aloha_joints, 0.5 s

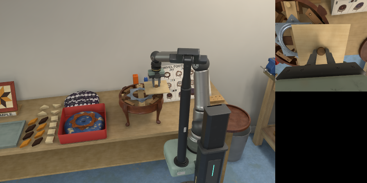R joints 19 14 51 98 -11 74 35, 456 183 273, -1 0 -100, -1 -100 0, 29. Torso joints 409. Base. Camera -1092 526 1224, 84 -11 -53, -16 -99 -5
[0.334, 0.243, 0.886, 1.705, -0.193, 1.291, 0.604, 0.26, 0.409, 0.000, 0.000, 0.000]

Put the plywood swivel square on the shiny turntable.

[0.034, 0.481, 0.869, 1.488, -0.366, 1.343, 0.873, 0.17, 0.409, 0.000, 0.000, 0.000]
